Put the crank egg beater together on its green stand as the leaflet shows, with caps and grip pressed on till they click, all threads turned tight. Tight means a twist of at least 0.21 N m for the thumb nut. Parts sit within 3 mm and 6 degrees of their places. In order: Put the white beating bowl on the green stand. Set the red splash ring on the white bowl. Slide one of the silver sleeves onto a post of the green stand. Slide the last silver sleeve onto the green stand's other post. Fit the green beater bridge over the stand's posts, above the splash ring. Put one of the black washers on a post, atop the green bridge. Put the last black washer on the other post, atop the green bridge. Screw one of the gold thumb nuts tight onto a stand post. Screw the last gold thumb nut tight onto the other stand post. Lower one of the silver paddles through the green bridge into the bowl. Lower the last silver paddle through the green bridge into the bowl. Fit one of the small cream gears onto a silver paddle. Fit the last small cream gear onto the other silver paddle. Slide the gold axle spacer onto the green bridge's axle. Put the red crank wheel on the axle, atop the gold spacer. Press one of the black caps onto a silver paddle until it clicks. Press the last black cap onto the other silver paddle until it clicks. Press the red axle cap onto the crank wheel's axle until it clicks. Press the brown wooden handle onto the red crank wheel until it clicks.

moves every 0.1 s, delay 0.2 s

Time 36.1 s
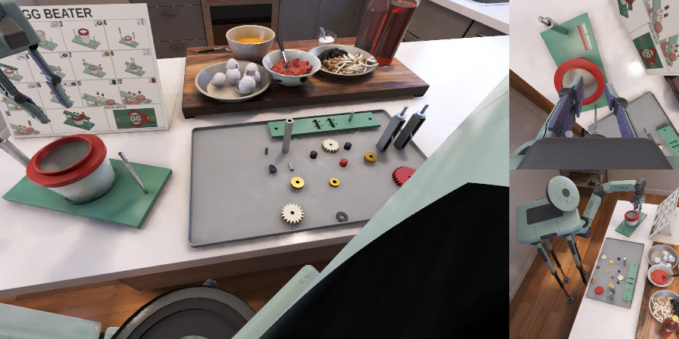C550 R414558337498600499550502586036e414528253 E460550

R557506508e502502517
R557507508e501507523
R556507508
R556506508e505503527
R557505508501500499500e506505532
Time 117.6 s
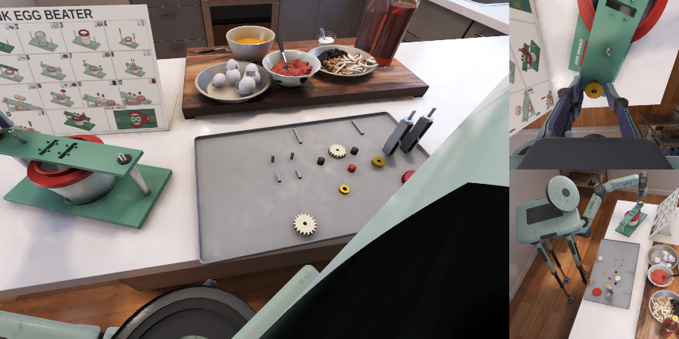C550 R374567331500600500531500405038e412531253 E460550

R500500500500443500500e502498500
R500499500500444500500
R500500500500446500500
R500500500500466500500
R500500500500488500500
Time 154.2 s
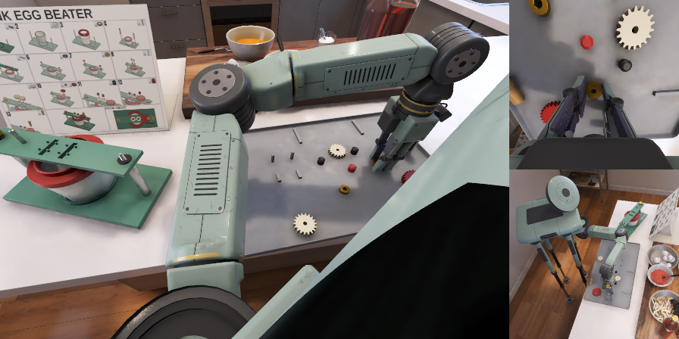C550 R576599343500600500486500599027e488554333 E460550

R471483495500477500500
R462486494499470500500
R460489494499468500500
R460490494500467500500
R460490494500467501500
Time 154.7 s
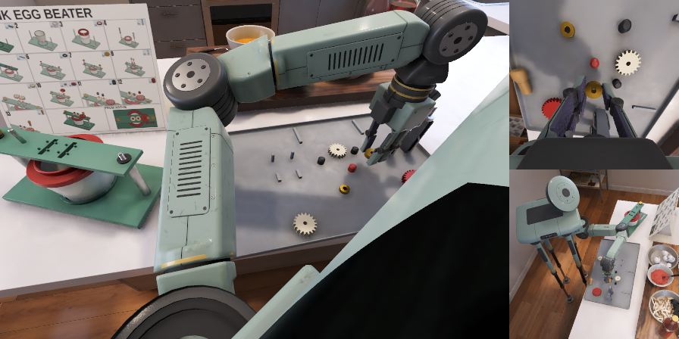C550 R563589340500600500452500588027e473548330 E460550

R459489493499467501500
R458490493499466500500e461490482
R458490493499466500500
R459490494499467500500
R460490494499467501500
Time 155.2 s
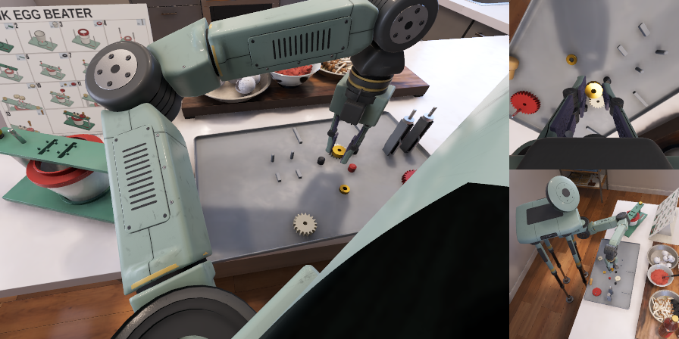C550 R542584336501600501411500545027e452542320 E460550

R459490493499466501500
R458489493500466501500
R459489494500467500500
R460490494499467500500e471492466
R460490493499467500500e473495467
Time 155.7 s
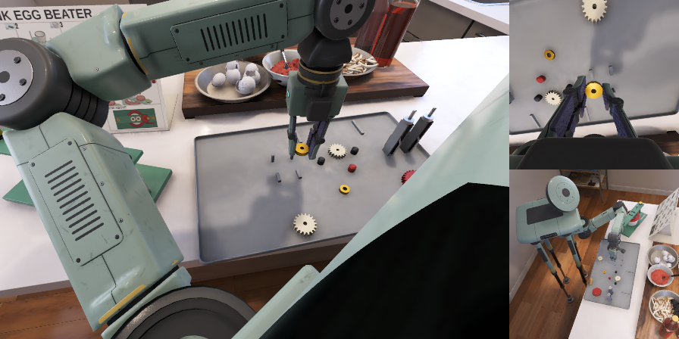C550 R520579333500600501401500485027e434535303 E460550

R459490493500467501500e473505472
R458490493500467501500e475506471
R458490494499467500500e478500466
R460489494499467500500e482492461
R460489494500467501500e484491459
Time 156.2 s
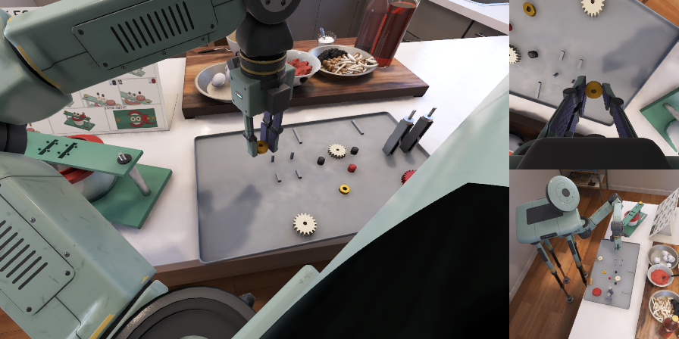C550 R499573329500600501427501431027e420535286 E460550

R460490494500467501500
R459490494499467500500
R459490493499467500500
R460490493500468501500
R460490493500468501500e497494463
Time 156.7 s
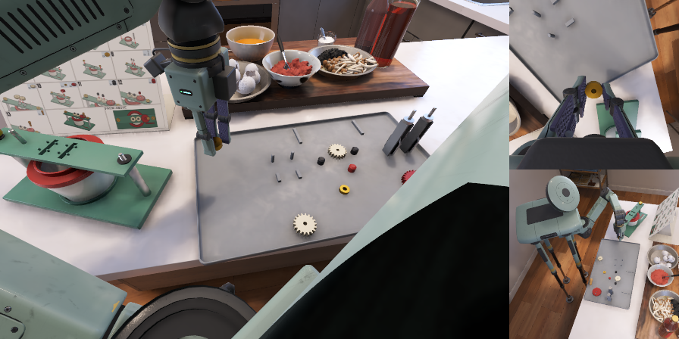C550 R477568325501600500480500402027e414531263 E460550

R460490494500467501500
R460490494500467500500
R463491494500470500500
R468492495500475501500
R474493496500479501500
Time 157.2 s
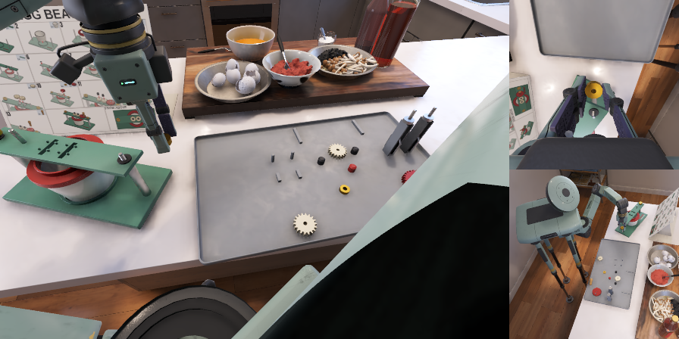C550 R456563322501600500539500408027e414527244 E460550

R480495497500483500500e503496488
R488497498500490500500e501499495
hold
hold
hold
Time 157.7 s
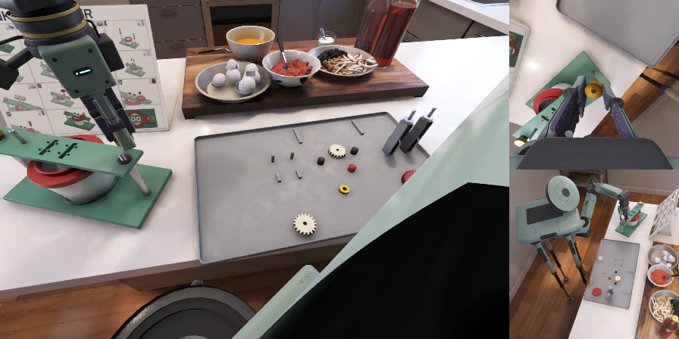C550 R445560320500600500564500423027e415526239 E460550

R496503496499500501500
R492506493
R492509494499500501500
R495509496
R498508499
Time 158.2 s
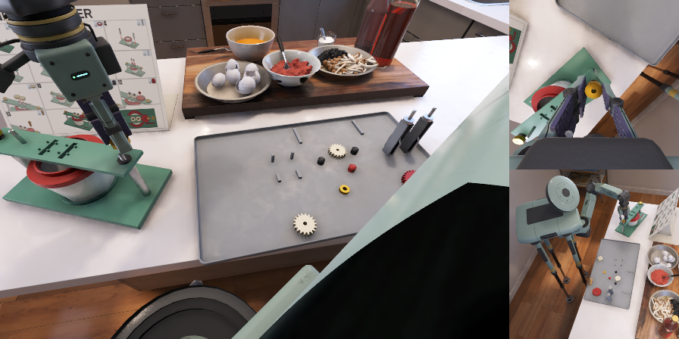C550 R443562318499600499564500423027e415527237 E460550

R499507500
R500507500
R500507500
R500504500
hold
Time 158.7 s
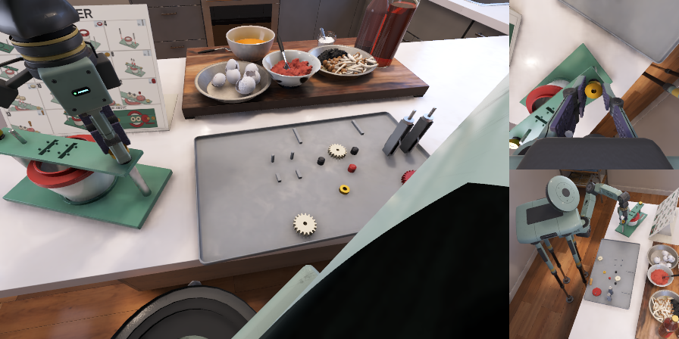C550 R442566317499600499564500423027e414528236 E460550

hold
R501501500500523500500
R501501499500546500500e482529514
R501501499500556499500
R500501499500556499500e489522511
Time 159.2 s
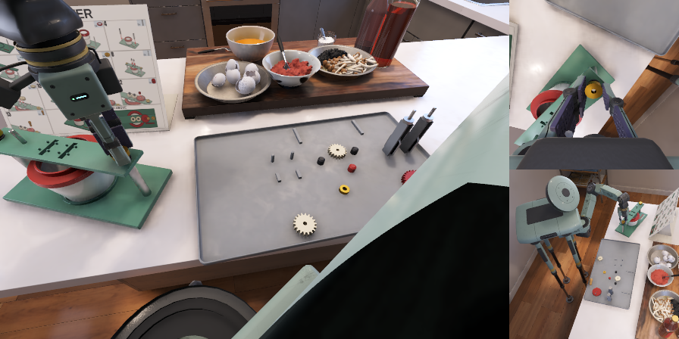C550 R442567317498600499537500407027e411533238 E460550

R500501499500557500500e496510503
R500501499500557500500e498506500
R500501499499556500500e499502498
R500501499499557500500e500500499
R500501499499557500500e500500497
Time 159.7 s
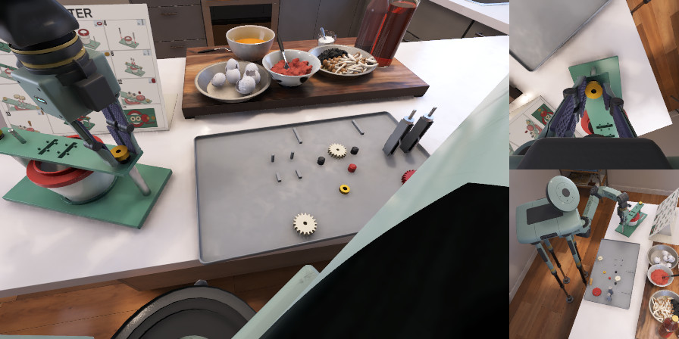C550 R442566317498600502441500419027e407540241 E460550

R500501499499556500500e500500498
R499501499499557500500e499503501
R499501499499555500500e499502500
R499501500499556500500e500500500
R499501500499556500500e501497499
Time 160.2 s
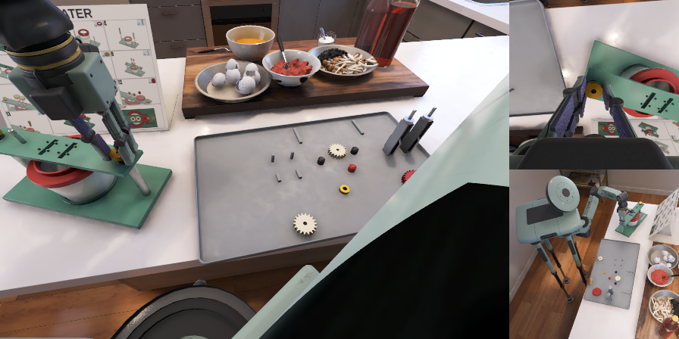C550 R442566317500600502400500509027e407541240 E460550

R499501500500557500500e500500501
R500501500500556500500e499502503
R500501500500557501500e500500502
R500500500500556501500e501498501
R500500500500556500500e501498501
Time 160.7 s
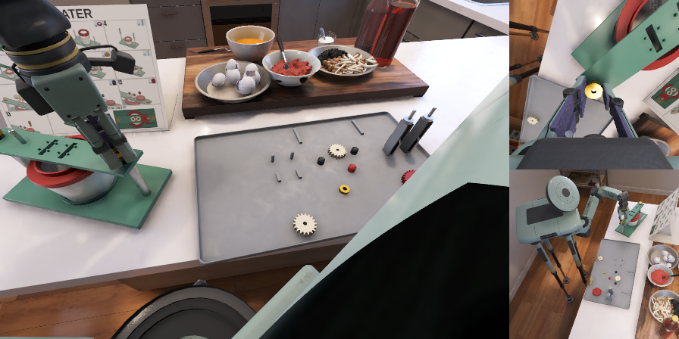C550 R442567317502600501456500590027e407541240 E460550

R500500500500557500500e501498502
R500500501500557500500e499501503
R500500501500557500500e499502505
R500500500500556500500e500500503
R500500500500556500500e501498502
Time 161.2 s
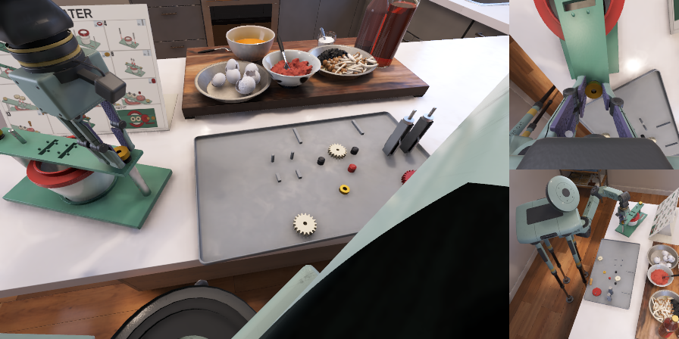C550 R442567318502600499553500585027e407540242 E460550

R501500500500555500500e500500503
R501500500500557500500e499502505
R501500500500557500500e495511510
R501500500500552500500e497508507
R501500500500534500500e500501502
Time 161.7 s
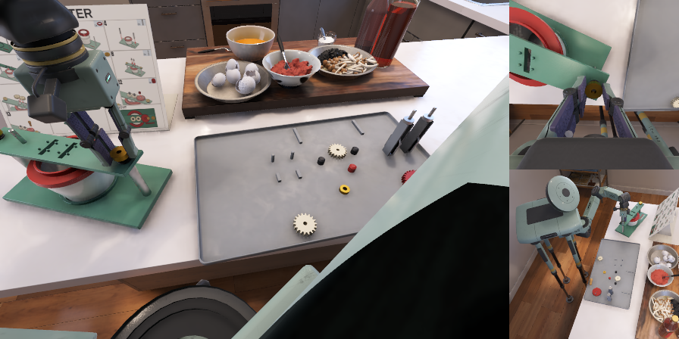C550 R442567318500600498600500500027e406542244 E460550

R500500500500513500500
hold
hold
R500500500500500500511
hold
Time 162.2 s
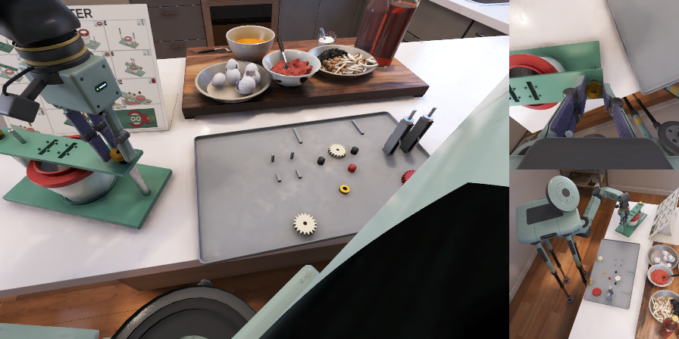C550 R442567317500600498595500470027e406542245 E460550

hold
hold
R500500500500496500500
R500500501501477500500
R499500501502457500500e511477481
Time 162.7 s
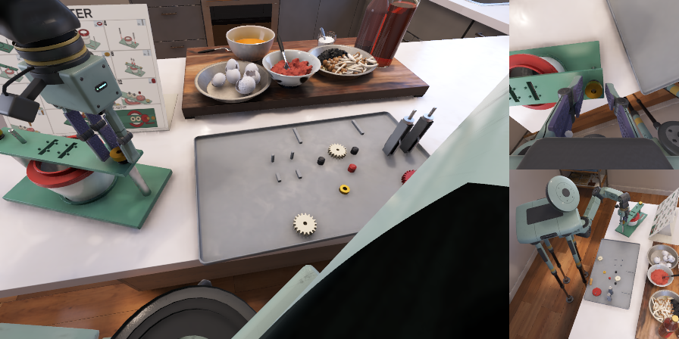C550 R442567317500600498596500472038e406542245 E460550

R498499499502446500500
R499499499501444500500
R499500499500444500500e508486491
R499500500500442500500e502496497
R500500500500443500500e499502499
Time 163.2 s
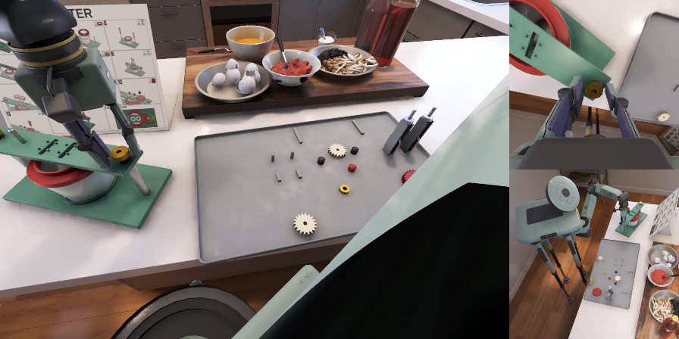C550 R442567317500600500581500559038e412531236 E460550

R500500499500443500500e500500498
R500500499500445500500e499502500
R500500499500444500500e500500498
R500500500500444500500e501498498
R500500499500443500500e501498498
